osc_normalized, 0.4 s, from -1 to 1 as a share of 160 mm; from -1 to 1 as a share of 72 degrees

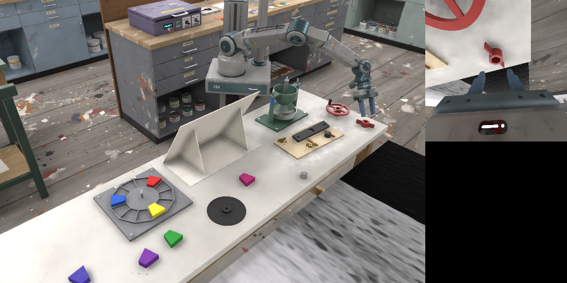R 326 696 73, 44 25 -86, -52 85 -2, 50. Base. Camera 1891 158 952, -81 -12 -58, -14 99 0

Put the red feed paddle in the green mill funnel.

[0.005, 0.017, -0.012, 0.002, 0.000, 0.003, 0.10, 0.000, 0.000, 0.000]
